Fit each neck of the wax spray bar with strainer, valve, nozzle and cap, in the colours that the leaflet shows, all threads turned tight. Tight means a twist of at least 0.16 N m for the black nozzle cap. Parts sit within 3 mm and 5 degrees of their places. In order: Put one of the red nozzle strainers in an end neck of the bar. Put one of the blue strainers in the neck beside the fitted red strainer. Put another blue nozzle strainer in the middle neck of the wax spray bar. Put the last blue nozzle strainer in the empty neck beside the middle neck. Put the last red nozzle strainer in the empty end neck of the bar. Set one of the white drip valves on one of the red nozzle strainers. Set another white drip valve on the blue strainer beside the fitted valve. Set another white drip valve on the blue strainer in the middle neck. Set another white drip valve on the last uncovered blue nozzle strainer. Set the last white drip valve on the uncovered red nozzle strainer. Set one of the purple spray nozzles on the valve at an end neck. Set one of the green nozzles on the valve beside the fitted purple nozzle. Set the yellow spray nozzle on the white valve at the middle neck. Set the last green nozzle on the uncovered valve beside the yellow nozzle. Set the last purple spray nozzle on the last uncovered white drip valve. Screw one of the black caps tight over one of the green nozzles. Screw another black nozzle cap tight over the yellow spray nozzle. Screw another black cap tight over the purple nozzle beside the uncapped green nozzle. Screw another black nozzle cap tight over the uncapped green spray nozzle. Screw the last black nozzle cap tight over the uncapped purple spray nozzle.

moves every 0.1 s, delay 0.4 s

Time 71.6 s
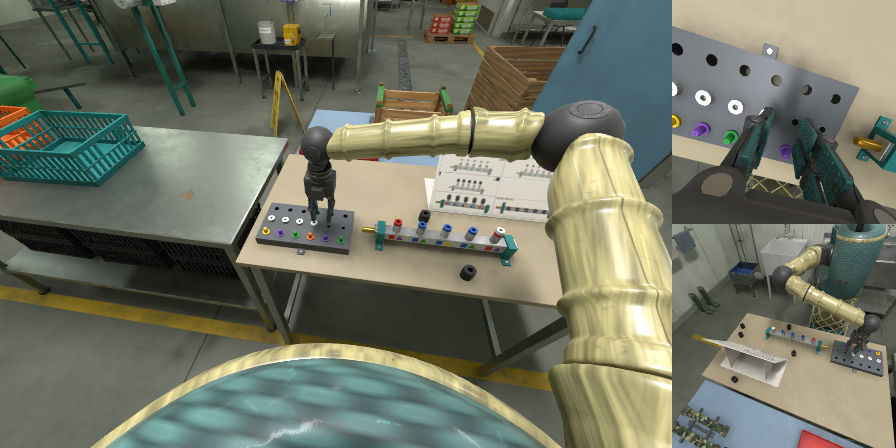C548 R481642386500600500599500486034e593558349

R500499500
hold
hold
R500507500
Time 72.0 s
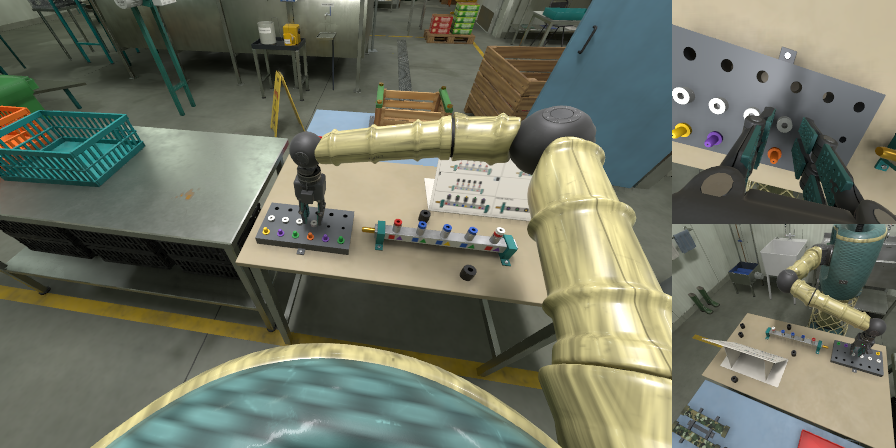C548 R478645387500600500599500486034e591559350

R500514500
R500515500
R500512500
R499507499
hold
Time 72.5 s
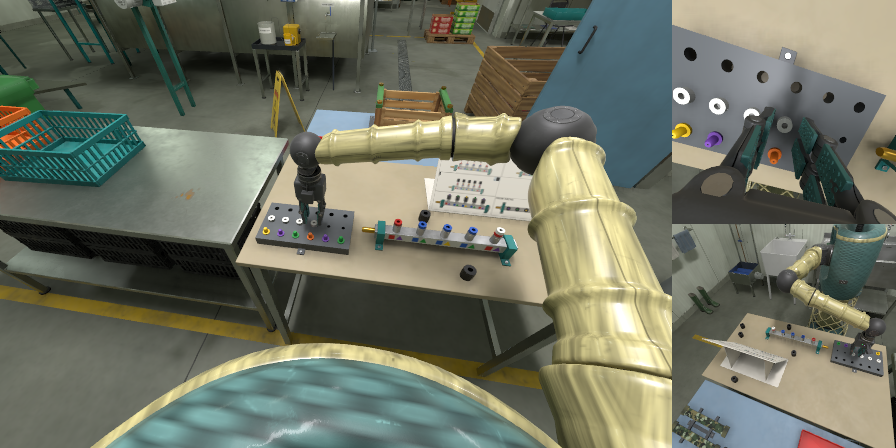C548 R478647387500600500599500487034e590561350

hold
R500500500500501500475
hold
hold
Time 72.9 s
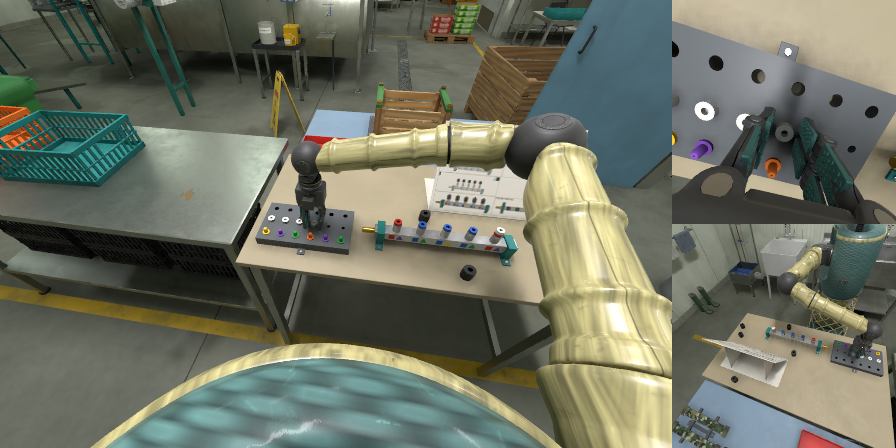C548 R478651387500600500599500487034e590562350

hold
hold
hold
R500492500
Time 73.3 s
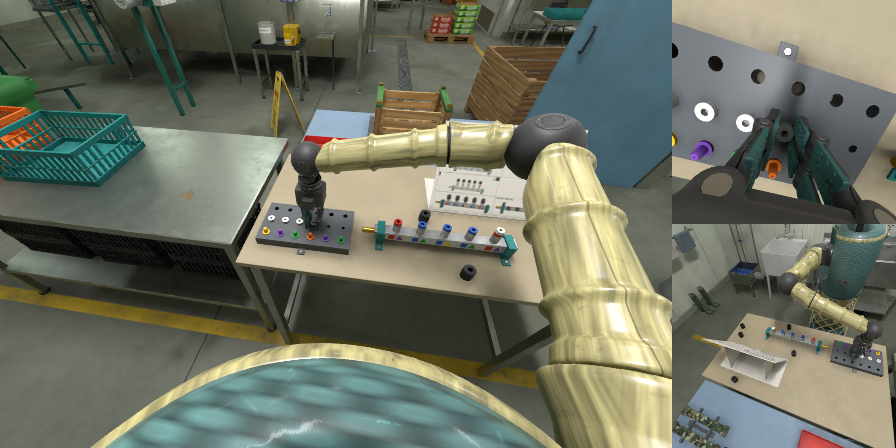C548 R478651387500600500599500486017e590562350

R503484499
R517477497
R534474494
R546476493
R551482492
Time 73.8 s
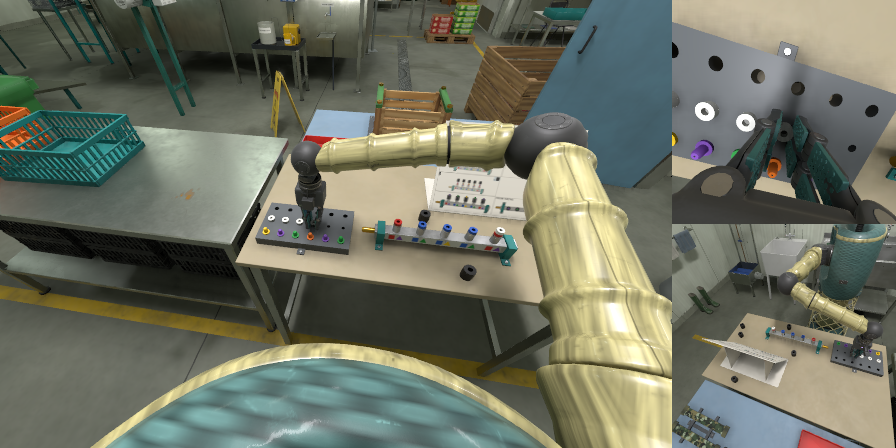C548 R478649387500600500599500486017e591560350

R552486492e548495476
R552488491
R553490492
R553491492
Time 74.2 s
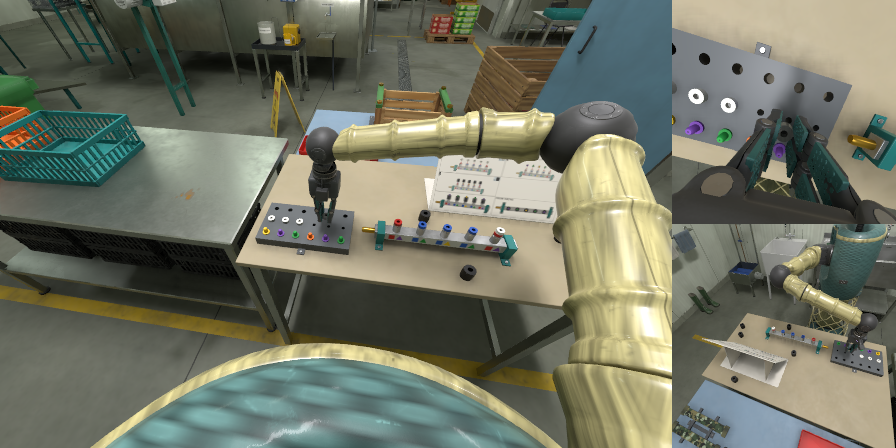C548 R494639385499600501599501486017e608554342

R553491491
R553492491e541501467
R554493492
R554494492
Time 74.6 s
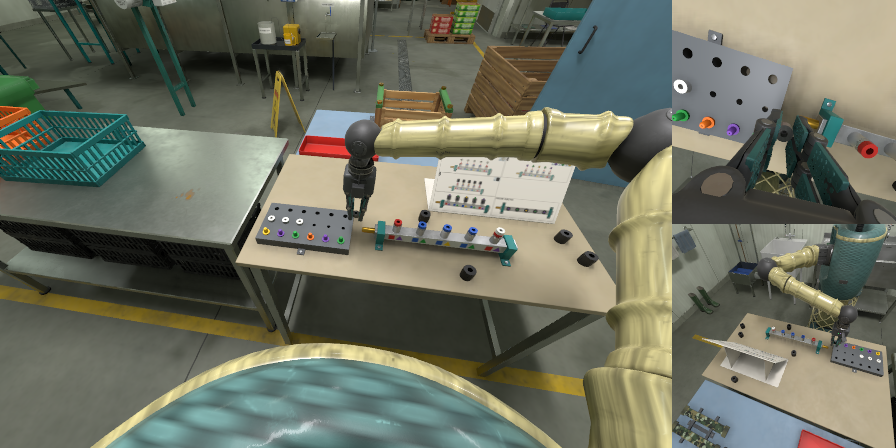C548 R517634381499600501599501486017e629552330

R553494492
R552495492
R553496492e532507461
R553497492
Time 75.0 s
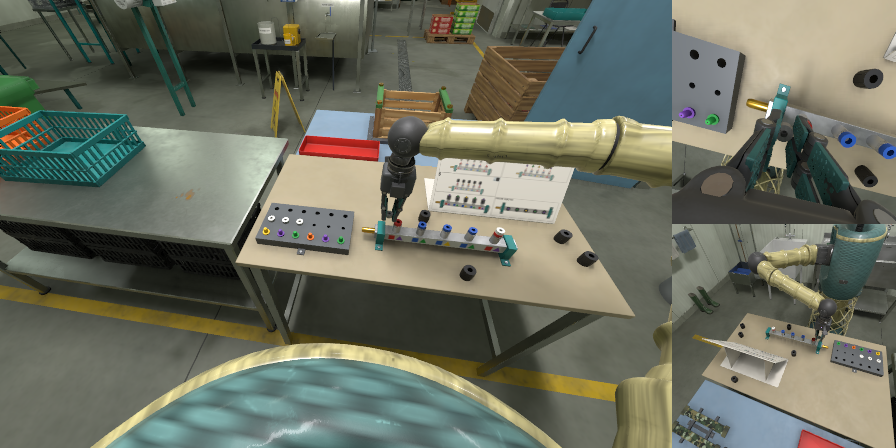C548 R541631378499600501599501486017e647552314

R554499492
R553500492
R550503492
R546506493
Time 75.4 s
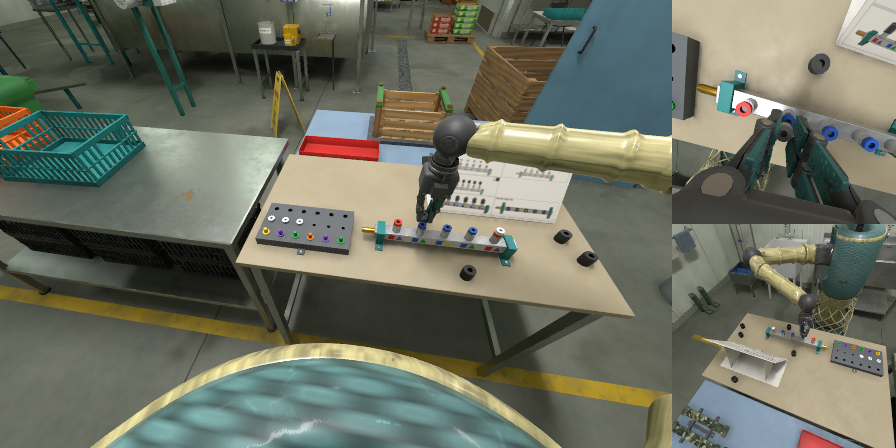C548 R566629375500600500599500486017e661554297

R534510495500499500500e512511477
R519511497e507510487
R508507499500500499500
hold
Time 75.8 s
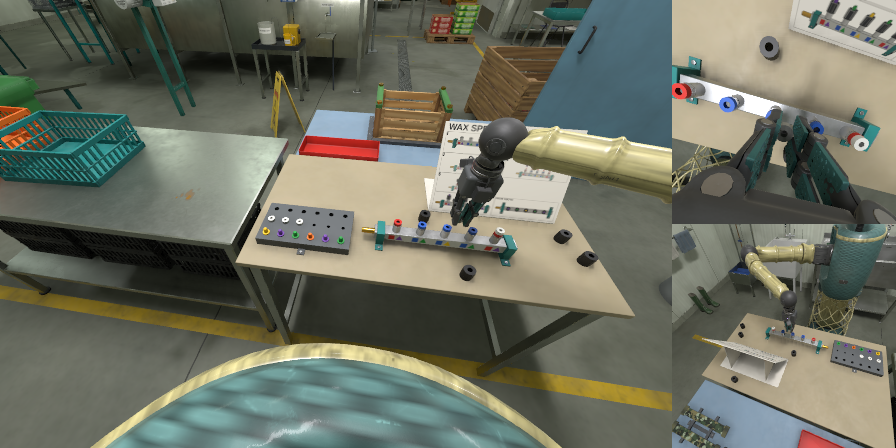C548 R589629372500600500599500486017e671557280

hold
hold
hold
R499500500
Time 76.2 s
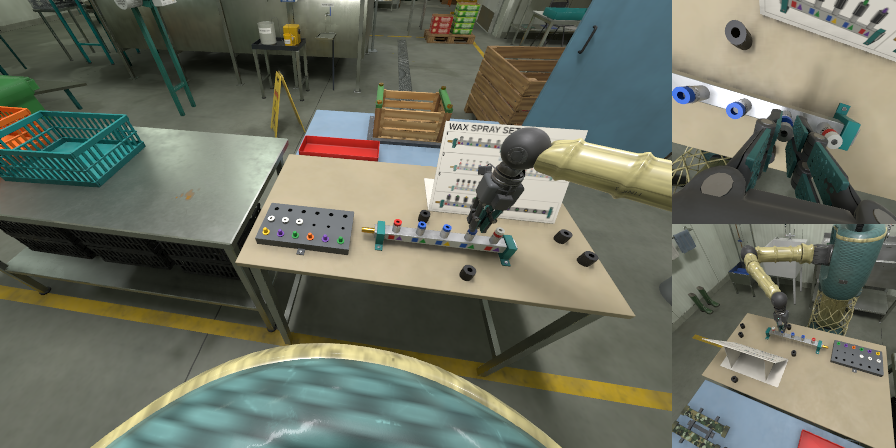C548 R597633370500600500599500486017e673560276

R499502500
R499504500
R500505500
R500505500
R499504500
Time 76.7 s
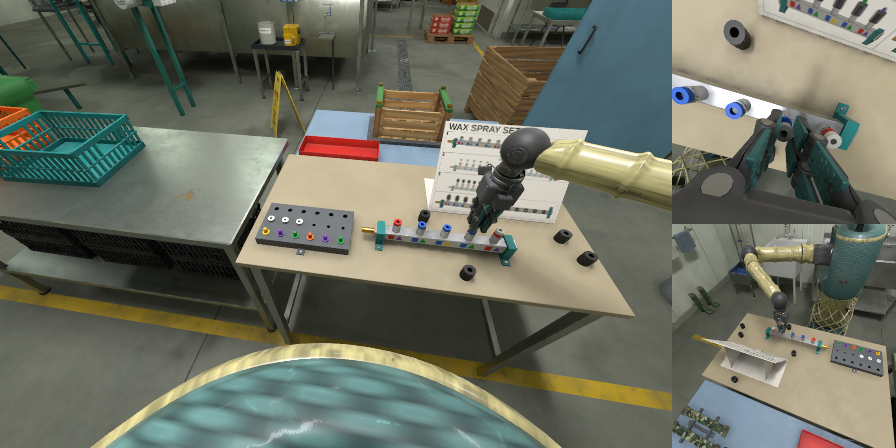C548 R597633370500600500599500486017e673560277

R499504500
R499504500
R500504500
R500503500
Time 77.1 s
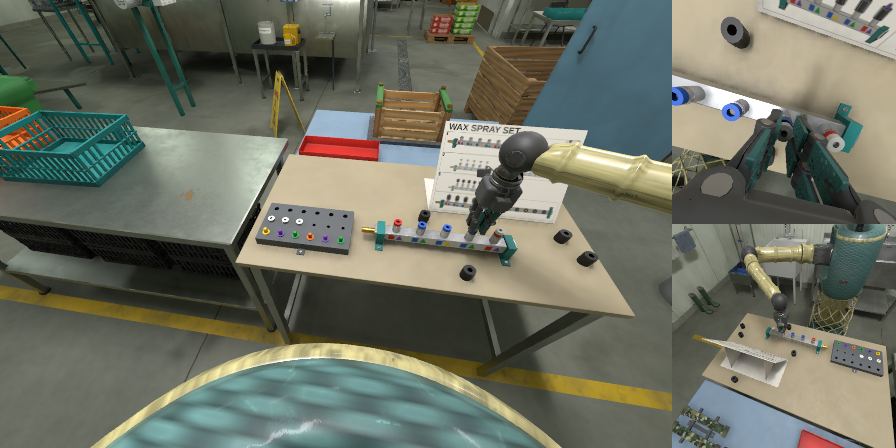C548 R597636370500600500599500486017e673561277

R499500500
hold
hold
hold
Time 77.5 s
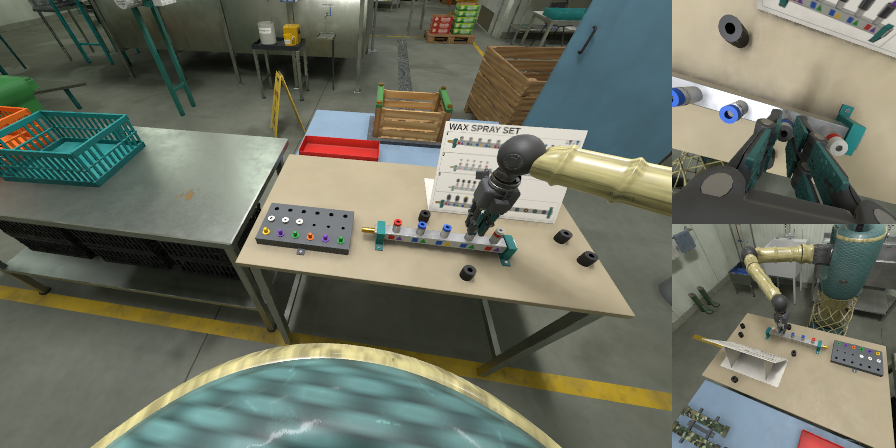C548 R597637371500600500599500486017e673561277

hold
hold
R500500500500500500517
hold
